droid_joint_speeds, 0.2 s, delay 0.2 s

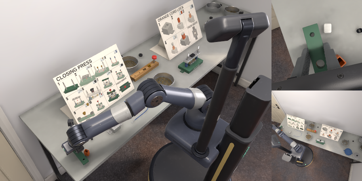R joints -71 65 35 -25 75 -99, 358 604 63, 42 -3 -91, -7 -100 0, 29. Torso joints 436. Base. Camera -281 839 1060, 50 -50 -71, -71 -71 0

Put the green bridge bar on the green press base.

[0.01, -0.12, 0.09, 0.00, 0.03, -0.02, 1.00, 0.001, 0.000, 0.000, 0.00]
